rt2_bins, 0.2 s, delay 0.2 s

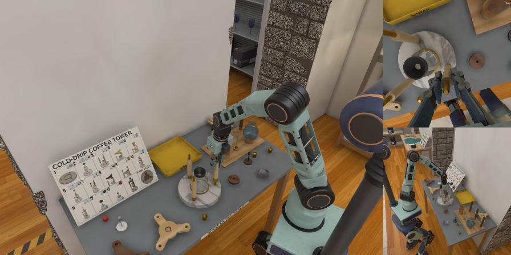R 434 -85 929, 8 -4 -100, -40 -91 1, 21. Base. Camera 62 721 1846, 42 -66 -62, -85 -53 -1

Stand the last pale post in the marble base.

0 128 128 122 128 128 128 235 128 128 128
